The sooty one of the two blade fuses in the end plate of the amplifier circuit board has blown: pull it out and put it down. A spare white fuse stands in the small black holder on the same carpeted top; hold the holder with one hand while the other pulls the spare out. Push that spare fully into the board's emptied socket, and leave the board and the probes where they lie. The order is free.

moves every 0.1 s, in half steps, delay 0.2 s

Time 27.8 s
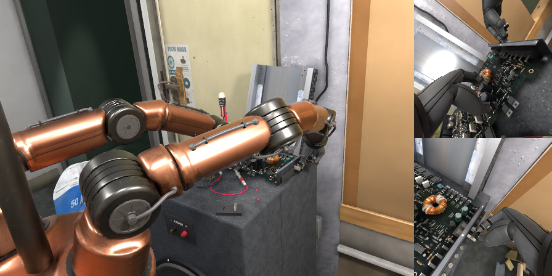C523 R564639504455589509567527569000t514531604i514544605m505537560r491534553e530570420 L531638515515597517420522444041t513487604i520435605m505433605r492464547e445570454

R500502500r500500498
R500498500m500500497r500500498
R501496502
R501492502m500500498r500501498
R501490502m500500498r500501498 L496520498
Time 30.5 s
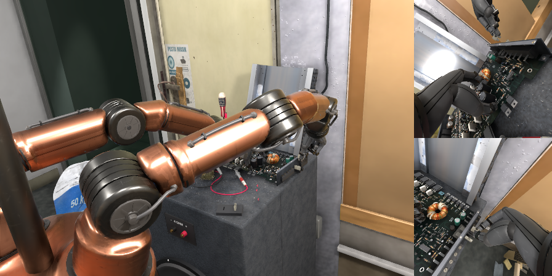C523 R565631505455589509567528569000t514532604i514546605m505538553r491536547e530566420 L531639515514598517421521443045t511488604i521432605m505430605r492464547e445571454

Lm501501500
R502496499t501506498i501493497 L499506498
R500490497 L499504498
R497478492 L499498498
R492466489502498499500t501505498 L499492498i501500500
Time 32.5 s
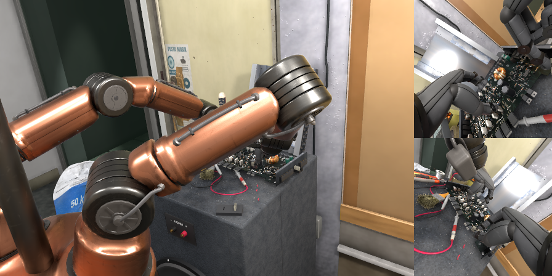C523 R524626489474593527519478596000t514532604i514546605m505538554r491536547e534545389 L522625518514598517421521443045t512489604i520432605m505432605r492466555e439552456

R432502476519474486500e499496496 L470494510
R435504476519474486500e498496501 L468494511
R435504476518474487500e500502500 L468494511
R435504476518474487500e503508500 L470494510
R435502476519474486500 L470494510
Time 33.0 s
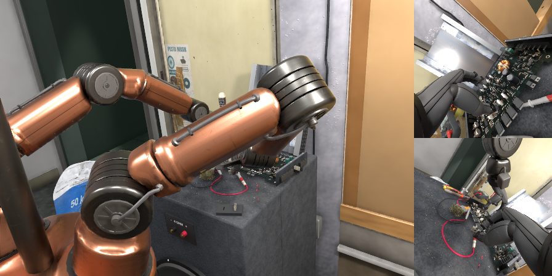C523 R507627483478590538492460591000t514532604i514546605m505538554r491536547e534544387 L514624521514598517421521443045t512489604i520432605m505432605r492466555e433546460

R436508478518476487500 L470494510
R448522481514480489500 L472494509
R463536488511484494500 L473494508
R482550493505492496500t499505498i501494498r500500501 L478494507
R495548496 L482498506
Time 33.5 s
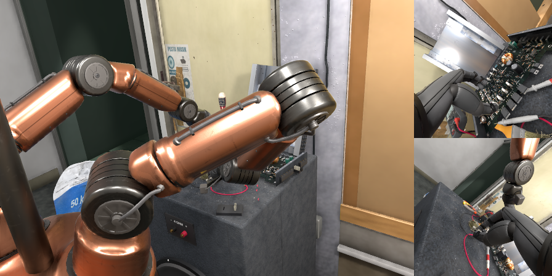C523 R491630477480586547468449580000t514532604i514546605m505538554r491536547e536550390 L506623523514598517421522443045t512489604i520432605m505432605r492466555e428542463

R499534498500500500500 L488498504
R500520500 L494498502
R500508500
hold
hold
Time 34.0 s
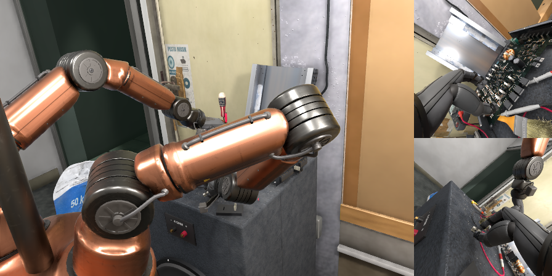C523 R490639477479585548466448578000t513532603i514546605m505538554r491536548e538557392 L503622525514598517421521443045t512489604i520432605m505432605r492466555e426541464

R500500500
R500506500
R500510500
R500512500
R500512500
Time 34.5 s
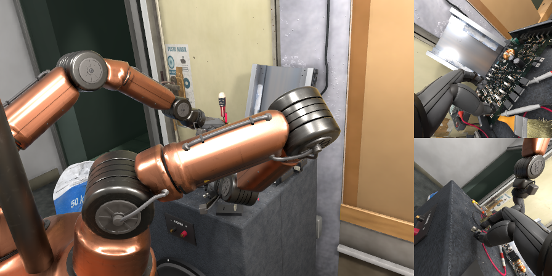C523 R490640477479585548466448578000t513532603i514546605m505538554r491536548e538558392 L503622525514598517421521443045t512489604i520432605m505432605r492466555e426541464

R499512498
R500496500
R500494500
hold
hold
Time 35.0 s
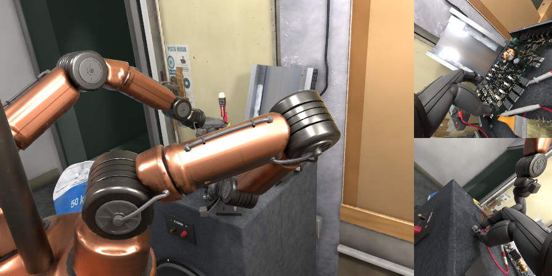C523 R490641477479585548466448578000t513533603i514546605m505538554r491536548e538559392 L503622525514598517421521443045t512489604i520432605m505432605r492466555e426541464

Rt501504499i501492497
hold
Rt501502500i501496499
Rt500501500i500500501
Rt500499499i500503500
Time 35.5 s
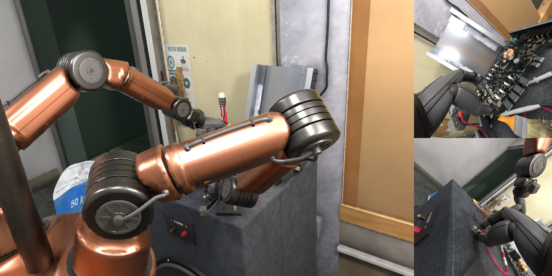C523 R490641477479585548466448578000t513532604i514546605m505538554r491536548e538559392 L503622525514598517421521443045t512489604i520432605m505432605r492466555e426541464

Rt500497500i500504500
Rt500492500i499509499m500500502r500499501
Rt500491501r500499504
Rt499494501m500498504r500498505
Rt499494501m500499503r500499505
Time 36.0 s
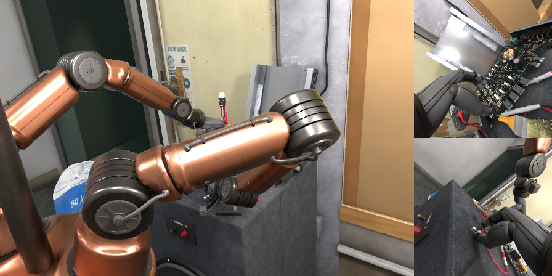C523 R490641477479585548466448578005t513528603i513554605m505538555r491535549e538559392 L503622525514598517421521443045t512489604i520432605m505432605r492466555e426541464

Rt499494501m500498504
R502498499t499493502m500499503r500500502
R502490499t499492502i500499500m500499503
R499478498m500500502
R499464498r500500501
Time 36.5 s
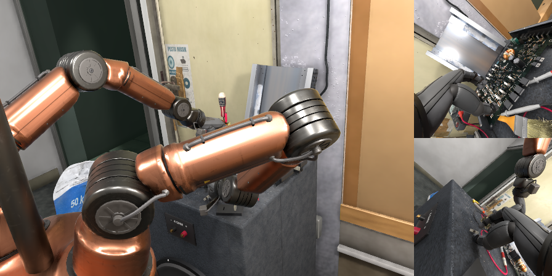C523 R490640477479585548466448578010t513523605i513556605m506535560r491534555e538558392 L503622525514598517421521443045t512489604i520432605m505432605r492466555e426541464

R498448501t500501500m500501501
R498442501t501503499
R500446500m500501501
R500460500
R500480500t500501500
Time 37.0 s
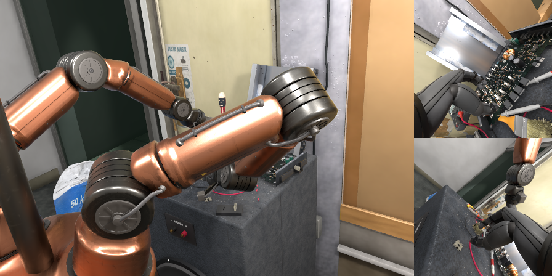C523 R490628477480585548466448578011t513522605i513556605m506536562r491534556e535547389 L503622525514598517421521443045t512489604i520432605m505432605r492466555e426541464

hold
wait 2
Lt503498500i500498500
Lt522488500i501490500m500492501r500501504
Lt541468490i502467492m500475501r499495525
Lt544450476i502458483m499457493r496463545
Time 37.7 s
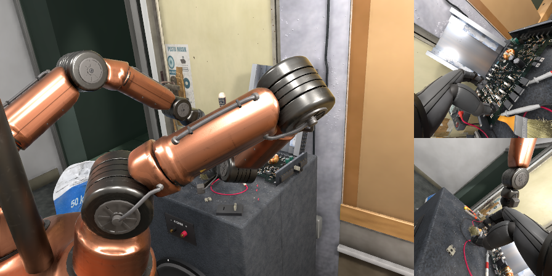C523 R490625477479585548466448578011t513523605i513555605m506537562r491534556e534545388 L503622525514598517421521443045t512489604i520432605m505432605r492466555e426541464

Lt524441463i501463481m498452483r493420528
Lt495447464i501476483r492420507
Lt486467476m499483488r498443483
Lt490486490i500499499m500493494r500483489
Lt496501503i501506505m500513509r501503502
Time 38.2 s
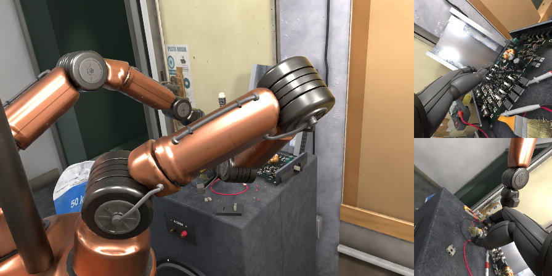C523 R490625477479585548466448578011t513523605i513555605m506537562r491534556e534545388 L503622525514598517421521443028t557421568i522383586m504378592r484392594e426541464

Lt495510512i502512510m500556515r503541516
Lt487515515i502516512m501587489r506578497
Lt481516513i501519512m501575455r507577464
Lt483511507m501540450r507547450
Lt489504501i500510505r504513462
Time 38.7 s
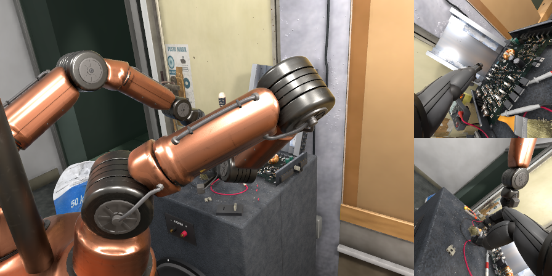C523 R490625477479585548466448578011t513523605i513555605m506537562r491534556e534545388 L503622525514598517421521443000t544422573i524392593m503427605r485422601e426541464

Lt496503500r499500485
Lt499501499i500502501m500500497r499500495
Rt500501500i500499500 L498498497t500502499r499500497
R502500499499498498500t500508498i501492498m500500499r500500499 L491498492t501503500
R502498496496492498500t500502500i500497500m499500500r501500500 L481496482t500502501
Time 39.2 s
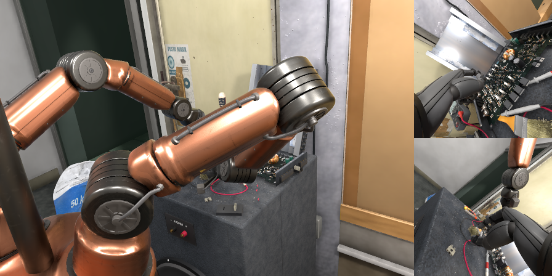C523 R490625477479585548466448578011t513523605i513555605m506537562r491534556e534545388 L503622525514598517421521443000t528432579i524408602m504467555r492469550e426540464

R505498494495488496500t500509498i501491498m500500499r500500499 L469494468
R510500490492486496500t500500501i500500501m500500501r500500501 L456490455500498500500
R516500491491482494500t500504499i500496499m500500501r500500499 L442488443499498498500
R517502490488478494500t500498501i500503501r500500501 L434486435499498498500
R516502488487476492500t501505499i501495499m500500499r500500499 L428486431
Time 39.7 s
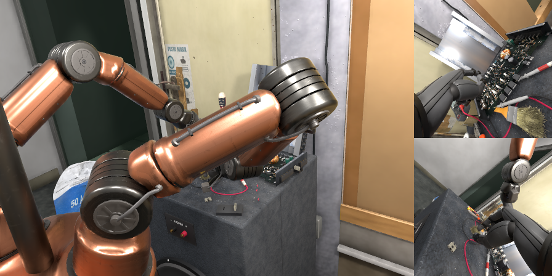C523 R492626475478588542458453577001t513529604i514549605m505537562r492534555e534544386 L495621517514597517421522442000t528434579i524408602m504467554r491469549e422530459

R515500486487476492500t500498501i500502501m499500500r500500501 L427488430500498500500
R515500486487476492500m499500500 L429488428499498498500
R515500486487476492500m500500501 L432488429
R516500488486476491500 L430488430
R518500487484476492500 L438490427498498501500
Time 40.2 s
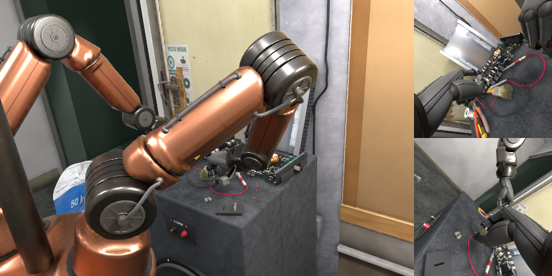C523 R496626472476593528440463571001t513529604i514549605m505537562r492534556e528534394 L478617500516597517422523441000t528434579i524408602m504467554r491469549e414517451

R515500486485476494500 L455496424499498498500
R515502486487476492500 L478504421499498498500
R516504488487476492500 L500512420
R516502488487476492500 L520518417500498500500
R516502488487476492500e481494534 L535522414499498498500
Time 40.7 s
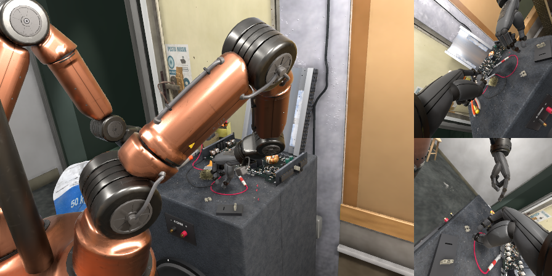C523 R500627467479597509422478558003t513528605i514550605m505537563r492534556e521530404 L465616478517597517424524440000t528434579i524408602m504467554r491469549e410508439

R515502486487476492500e476494538 L541524412499498498500
R515500486487476492500e476496538 L542526413499498498500
R516500488487476492500e478498537 L544526412499498498500
R516500488487476492500e478500537 L544526415
R513504488487476492500e478502537 L542532433500498500500
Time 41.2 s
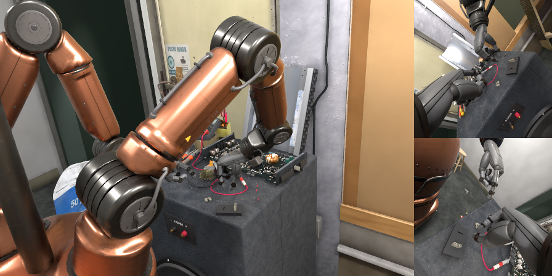C523 R505627463486599493410490541003t513528605i514550605m505537563r492534556e516529413 L474623455517597516425524438000t528434579i524408602m504467554r491469549e426512423

R513504488487476492500e476504535 L541542464
R511508492490482493500e480506533 L536548495499498498500
R506520495494488495500e486512531 L528548517
R503526498496494498500e490514527 L519538526
R500524497e494514522 L513526520
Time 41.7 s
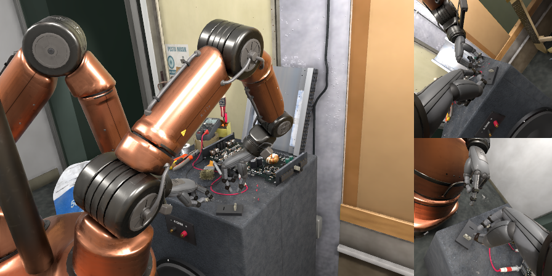C523 R509629460495598481403499524003t513528605i514550605m505537563r492534556e511530422 L484633445518597516426524437000t528434579i524408602m504467554r491469549e438523417

R499514498e495508514 L507514512
hold
hold
R498500501
L500500500
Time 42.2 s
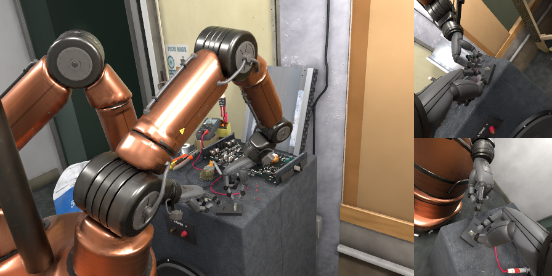C523 R509633460495598480402500522003t513528605i514550605m505537563r492534556e510532426 L487638448518597516426524437000t528434579i524408602m504467554r491469549e441526420

R500500500
hold
L500500500
R497500500 L502504503
R497502500500498500500e492500509 L508508507
R496504501e488502514 L510512510501500502500
R496504501500496500500e488502514 L510514510
R496504501e491502512 L510516507
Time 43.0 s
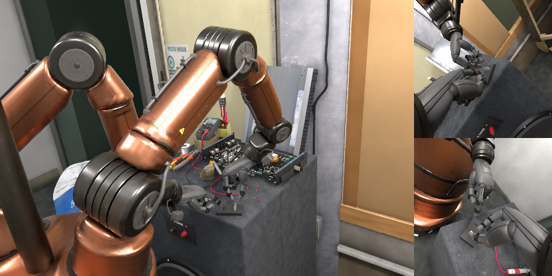C523 R509634460495598480402500522003t513528605i514550605m505537563r492534556e509532426 L488639449518597516426524437000t528434579i524408602m504467554r491469549e442527420

R498504501500498500500e491504512 L509516506
R497504502500498500500e490502510 L505514504
R497502500e492502509 L500512503
L496512498
L492514493
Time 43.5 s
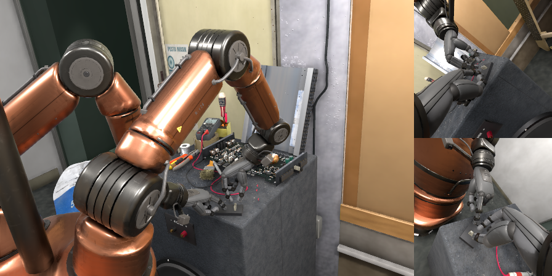C523 R508635460496598479402500519003t513528605i514550605m505537563r492534556e506533430 L490644451517597517426524437000t528434579i524408602m504467554r491469549e445532422

L491516492
L490518493
L490520493
L491518494i501506503
hold
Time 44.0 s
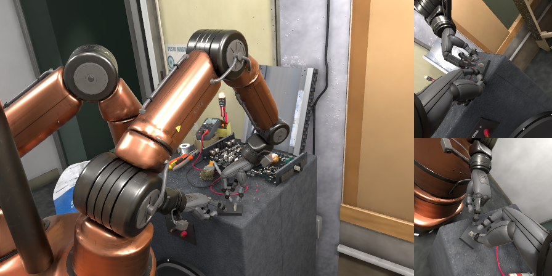C523 R508635460496598479402500519003t513528605i514550605m505537563r492534556e506533430 L489646450519597517427526437000t528434579i524400598m504467554r491469549e446535422

L496512498i500511505
Li500513506
Li500515507
Li500516507
Li499518507
R501502502 L495514496i499519507
R501510502500498500500 L492520493i499520508
R500514500e495510514 L488528491i499521508
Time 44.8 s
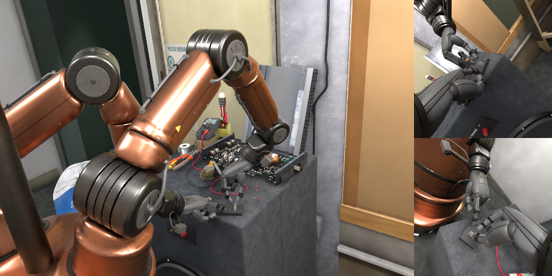C523 R508635460496598479402500519003t513528605i514550605m505537563r492534556e506533430 L488647450520596518427527437000t528434579i525398597m504467554r491469549e447535422

R500514500e491508514 L484532489i499523508
R500514500e492510513 L484532489i499526509
R503514500e494510512 Li498529511
R501510502e493506510 Li498532512
R500506500e493504510 Li498535513
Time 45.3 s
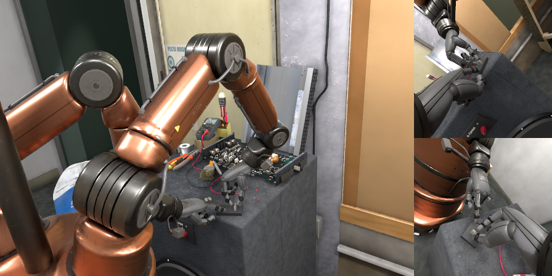C523 R508639460496598479402500518003t513528605i514550605m505537563r492534556e505536434 L487649449522596519428529437000t528434579i526392593m504467554r491469549e448537421

R500504500e493504508 Li498536513
Re495502504 Li497539513
L491524494494502512500i497541512
Li497541512
Li497542512
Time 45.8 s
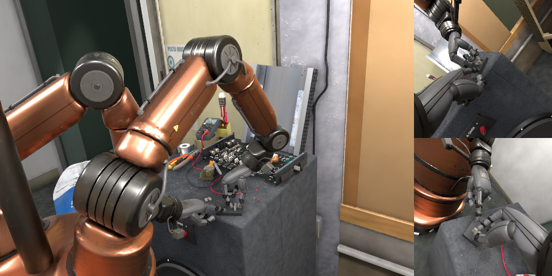C523 R508640460496598479402500518003t513528605i514550605m505537563r492534556e503537435 L487649449523595519428530437000t528434579i525393594m504467554r491469549e448538421

L492518496i497542511
L501502502
L509488508
L510484510i497537507
L507488510i496533504
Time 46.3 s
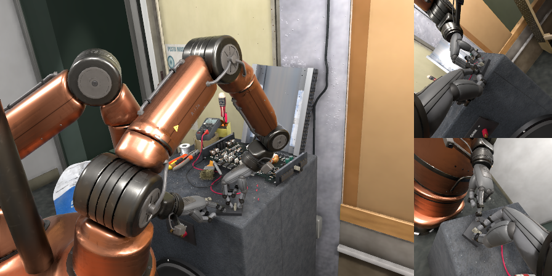C523 R508640460496598479402500518003t513528605i514550605m505537563r492534556e503537435 L489646451521596519428528437000t528434579i525407601m504467554r491469549e446534422

L502498506
R499500498 L495514504i496523501
L488530497i497519499
L482546493i497516500
L478560491i497515500
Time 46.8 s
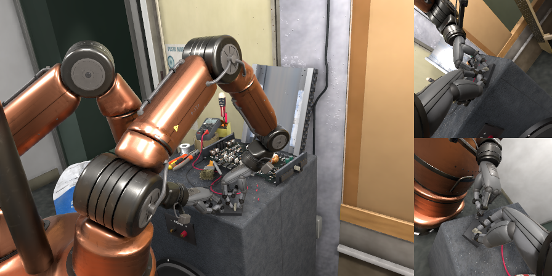C523 R508640460496598479402500518003t513528605i514550605m505537563r492534556e503536435 L491643452521596518427528438000t528434580i524425606m504467554r491469549e445532423

L480564493i497516501
R504502502 L485558496i497515502
Li497515503
Li496518504
hold
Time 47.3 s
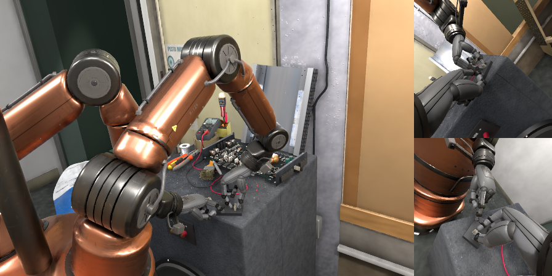C523 R507640460496598480402500518003t513528605i514550605m505537563r492534556e503537435 L489646450526594520428533439000t528434580i525408602m504467554r491469549e447536423

L496540505
hold
R506504505
Li497523506
hold
R502504503 Li497524506
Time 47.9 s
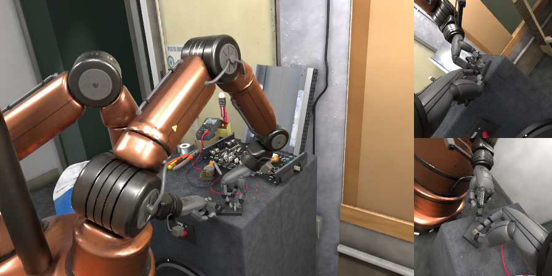C523 R508640460496598480402500518003t513528605i514550605m505537563r492534556e503537435 L488647450526594520428533439000t528434580i524405601m504467554r491469549e448537423

hold
Li497525506
L498532507i497526506
L498520504
L500506503i497527506
Rt499500500 L500496500
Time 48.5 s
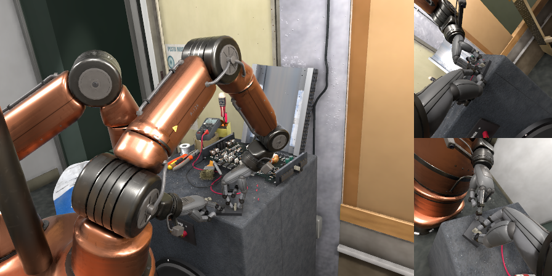C523 R508640460496598480402500518003t513528605i514550605m505537563r492534556e503537435 L489646450525595520428532439000t528434580i524407602m504467554r491469549e447536423

L500490500
Ri499501500 L500488503i498518503
L502492506i498514502
Rt498499500 L506498511i499507500
L504502509i499502500
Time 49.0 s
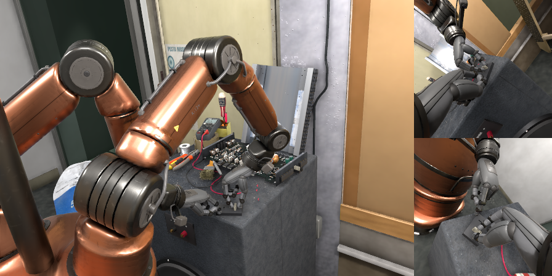C523 R508640460496598479402500518002t513529604i513550605m505537563r492534556e503537435 L489643451519597517426526437000t528435580i522425607m504467554r491469549e444531422

Li500497500
L500504503i500498499
Li500494499
Li500494499
L497498500i501491499
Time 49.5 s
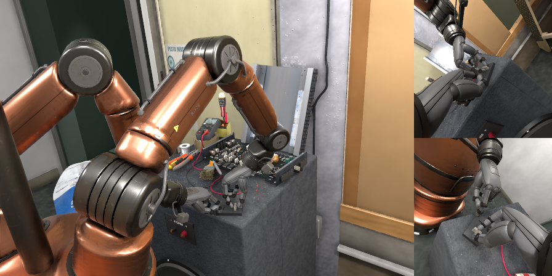C523 R508640460496598479402500518003t512528604i513550605m505537563r492534556e503537435 L490642452518597517426525437000t528435580i522425606m504467554r491469549e444531423

L495492496i501492499
L494488495i501491498
L494486495i501493498
Li501494498
Rt499499500 L499496498i501496498
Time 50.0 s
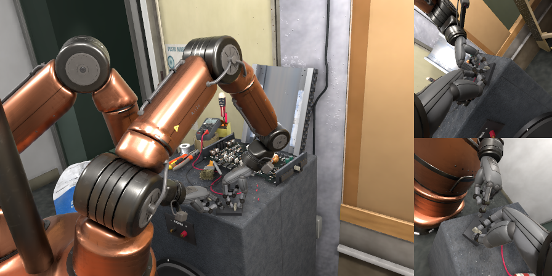C523 R508640460496598479402500518003t512528604i513550605m505537563r492534556e503537435 L489641451518597517426524437000t528435580i523412604m504467554r491469549e442529422

hold
Rt500498501
Li500499500
L504504502
L510510507
L512516509e513516500
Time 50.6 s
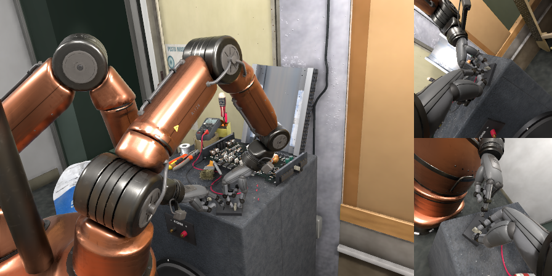C523 R508640460496598479402500518003t513528605i513550605m505537563r492534556e503537435 L489640451517597517426524437000t528435580i524408602m504467554r491469549e442529422

L508518507
L505514504
Rt499498500 L501512502
L499512498
L498514497
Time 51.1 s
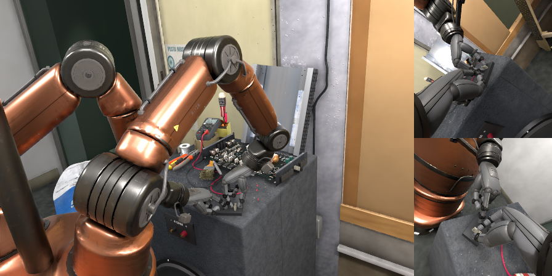C523 R508640461496598479402500518003t513528605i513550605m505537563r492534556e503537435 L491644453517597517426524437000t528435580i524408602m504467554r491469549e445532422

L494520495i501500500
L492526493
L491534492i500505502
L491538492i500507503
R503502500501500502500 L491536494i501509504
